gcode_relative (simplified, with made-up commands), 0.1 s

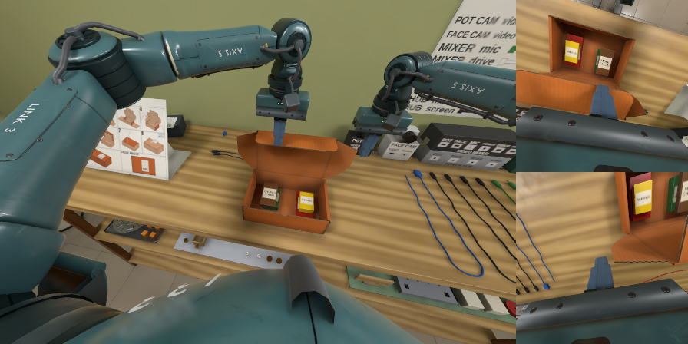R 564 -198 201, 0 0 -100, -1 100 0, 0. L 493 47 251, 0 1 -100, -2 100 1, 0. Base. Head 12 44. Camera 108 18 505, 70 15 -70, 21 -98 0

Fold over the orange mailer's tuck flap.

T1 G91 G1 X0.0 Y0.0 Z0.0 A0.0 B0.0 C0.0 S0.3
T2 G91 G1 X1.5 Y-0.1 Z-9.3
